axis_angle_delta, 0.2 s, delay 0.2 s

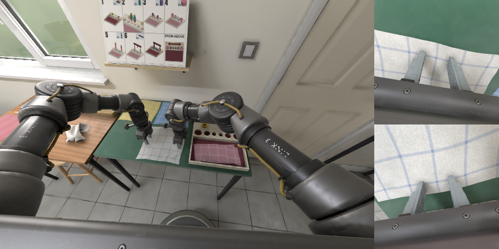R 541 68 795, 0 0 -100, 99 -10 0, 40. L 562 271 795, 0 0 -100, 99 -11 0, 40. Base. Head 3 49. Camera 129 4 1444, 66 3 -75, 5 -100 0

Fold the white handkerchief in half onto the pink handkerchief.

right position: 0.1 0.0 -0.4; rotation: 0.81 -0.58 0.07 0.1
left position: 0.0 0.0 -0.5
base: 0.0 0.0 0.0
